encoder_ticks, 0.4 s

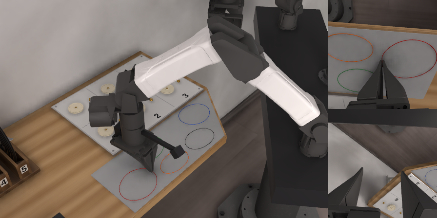R joints 43 11 95 76 91 46, 249 -88 968, -1 -3 -100, 6 100 -3, 75. L joints -8 47 76 58 88 -35, 463 374 815, -2 -3 -100, 46 89 -4, 2. Camera 354 1035 1622, 8 -74 -67, -99 -11 0
2533,2167,3129,2914,3083,2571,75,1961,2579,2914,2713,3054,1652,2

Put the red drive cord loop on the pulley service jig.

2533,2167,3129,2914,3083,2571,75,1961,2532,2858,2793,3036,1652,2
